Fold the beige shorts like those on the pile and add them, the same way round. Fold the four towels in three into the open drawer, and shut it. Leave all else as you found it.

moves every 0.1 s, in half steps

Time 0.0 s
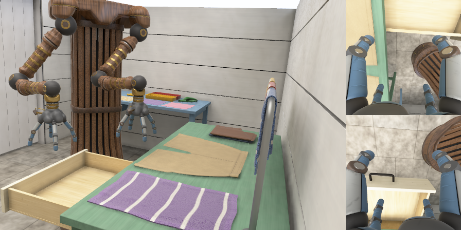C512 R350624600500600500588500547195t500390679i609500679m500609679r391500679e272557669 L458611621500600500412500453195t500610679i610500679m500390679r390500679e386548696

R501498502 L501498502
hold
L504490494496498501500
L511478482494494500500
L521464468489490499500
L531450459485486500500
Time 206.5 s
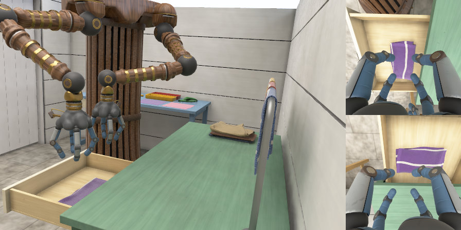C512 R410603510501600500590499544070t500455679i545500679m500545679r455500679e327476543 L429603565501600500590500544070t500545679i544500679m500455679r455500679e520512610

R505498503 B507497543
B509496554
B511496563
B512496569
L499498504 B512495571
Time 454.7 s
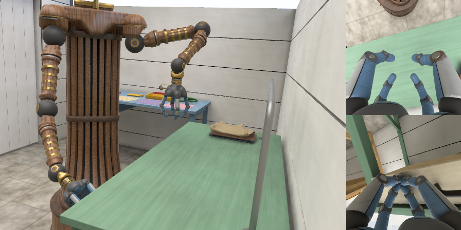C512 R433661501578529444550417526003t500483680i506496675m494506674r487492677e334585617 L509586637499600500483500599070t500545679i545500679m500455679r456500678e547459716

R476486512500492506500i503502502r502507499
R464488520500494506500m499501501r503503499
R453490524500494506500t500494500i512500503m499510502r493503501
R451490524500494506500t500473502i534499505m499532504r470503503
R453490524502494508500t500455503i552499504m499547502r454503501
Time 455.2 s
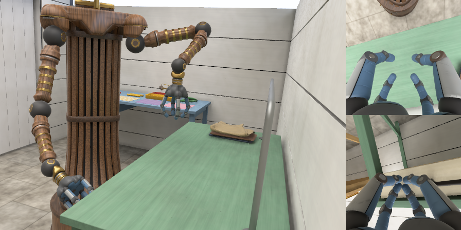C512 R424659506578534448554421529021t500477679i518498679m494518678r480498679e322589623 L509586637499600500483500599070t500545679i545500679m500455679r456500678e547458717

R455492525502494508500t500468499i537500500m502536500r464502500e454506519
R457490524500494506500t500480498i525501498m503525498r476501498e459506524
R458488526500494506500t500495498i509501498r491501499e467508528
R459486528502494508500t500498500i504501500m502505500r497500500
R457484529502494508500t500501500i500501500m502501500
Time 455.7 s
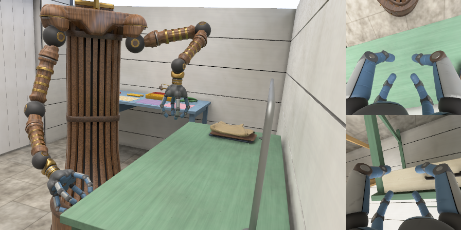C512 R412657513578541452558425530096t500442679i558499679m497557678r442500679e311591632 L509586637499600500483500599070t500545679i545500679m500455679r456500678e547458717

R459484530500494506500t500502500r501500500
R459484530500494506500i498501500m502499500r502500500
R460482532502494508500
R460478532502494508500t500501500i498500500m501498500e497510543
R462478533502494506500e503510543
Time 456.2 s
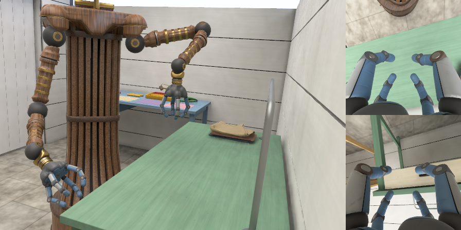C512 R401653521577547456562429532093t500444679i557500679m499557679r443499679e309595646 L509586637499600500483500599070t500545679i545500679m500455679r456500678e547458717

R463476535502494506500t500501500r501500500e517512547
R467474536501494508500e542514552
R469474533501494508500t500501500i499500500r502501500e576512553
R469472533502494506500
R471472535502496506500e594502537
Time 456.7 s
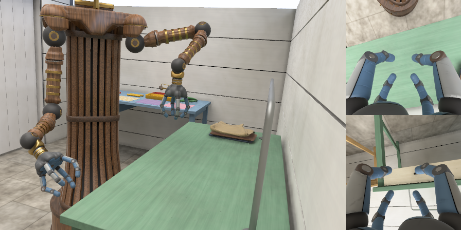C512 R392646530575552460565433534091t500445679i555500679m499555679r445500679e327599661 L509586637499600500483500599070t500545679i545500679m500455679r456500678e547458716

R469470535502496508500e564500530
R469468541502494508500e544498526
R467464540502494508500e536496522
R469462541501492508500e534496521 L496498501
R471458541501492508500
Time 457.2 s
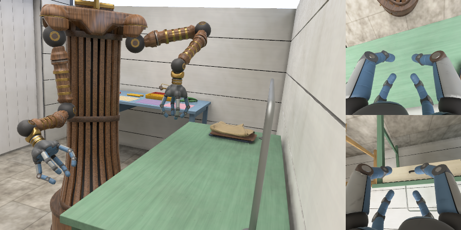C512 R384637540572558463569437536091t500445679i555500679m499555679r445500679e344598669 L509586637499600500483500599070t500545679i545500679m500455679r456500678e547458716

R472454543502494508500
R478462535502494506500
R489480518
hold
R499500503
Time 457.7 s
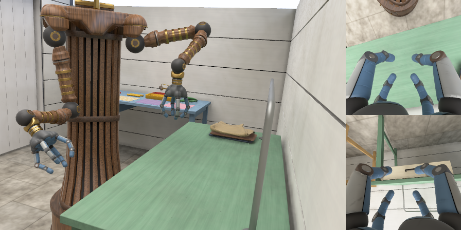C512 R380630546571562466570440538091t500445679i555500679m499555679r446500679e348597672 L509586637499600500483500599070t500545679i545500679m500455679r456500678e547459716

hold
hold
hold
R496498501
hold
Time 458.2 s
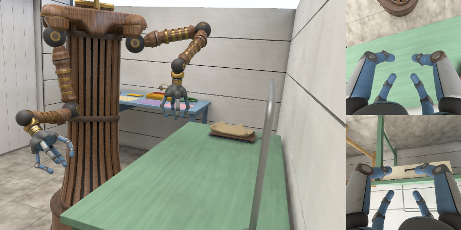C512 R380630546571562466570440538091t500445679i555500679m499555679r446500679e348597672 L509586637499600500483500599070t500545679i545500679m500455679r456500678e547459716

hold
hold
hold
hold
hold
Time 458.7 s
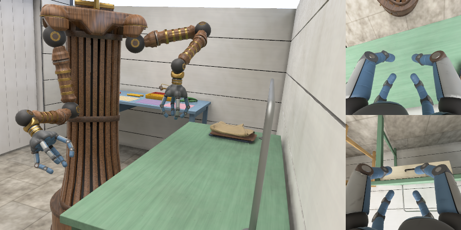C512 R380630546571562466570440538091t500445679i555500679m499555679r446500679e347597672 L509586637499600500483500599070t500545679i545500679m500455679r456500678e547459716

done
